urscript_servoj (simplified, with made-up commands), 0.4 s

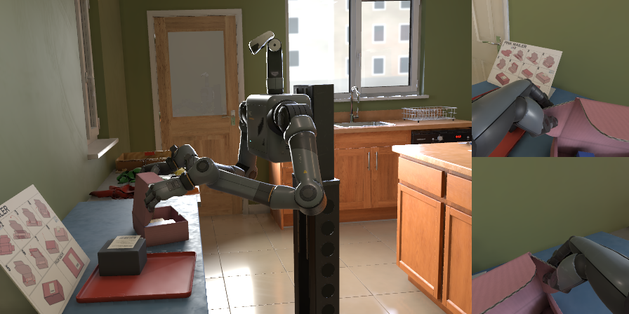R joints -3 20 -28 122 -22 -58 100, 568 -139 965, 58 50 -64, 71 -70 9, 0, tips 17 39 123, 24 54 125, 6 53 124, -13 51 122. L joints 1 39 -30 125 -2 -50 97, 562 132 964, 42 -61 -67, -87 -48 -11, 0, tips 16 -38 123, 24 -51 123, 6 -53 125, -13 -56 121. Torso joints 680. Base. Camera 719 1641 1351, -29 -94 -16, -95 30 -4
right: servoj([-0.0492, 0.3470, -0.4891, 2.1300, -0.3755, -1.0116, 1.7534])
right: rq_move(255)
right: set_thumb([0.017, 0.039, 0.123])
right: set_index([0.024, 0.054, 0.125])
right: set_middle([0.006, 0.053, 0.124])
right: set_ring([-0.013, 0.051, 0.122])
left: servoj([0.0191, 0.6791, -0.5185, 2.1847, -0.0346, -0.8717, 1.6930])
left: rq_move(255)
left: set_thumb([0.016, -0.038, 0.123])
left: set_index([0.024, -0.051, 0.123])
left: set_middle([0.006, -0.053, 0.125])
left: set_ring([-0.013, -0.056, 0.121])
set_torso([0.680])
set_base([0.000, 0.000, 0.0000])

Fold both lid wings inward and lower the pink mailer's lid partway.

right: servoj([-0.0467, 0.3413, -0.4911, 2.1344, -0.3751, -1.0336, 1.7521])
right: set_thumb([0.021, 0.070, 0.107])
right: set_index([0.022, 0.033, 0.115])
right: set_middle([0.006, 0.046, 0.120])
right: set_ring([-0.012, 0.044, 0.118])
left: servoj([0.0131, 0.5554, -0.5424, 2.1886, -0.1885, -1.0395, 1.7871])
left: set_thumb([0.022, -0.068, 0.108])
left: set_index([0.023, -0.037, 0.117])
left: set_middle([0.006, -0.044, 0.120])
left: set_ring([-0.013, -0.051, 0.119])
set_base([0.000, 0.000, -0.0001])
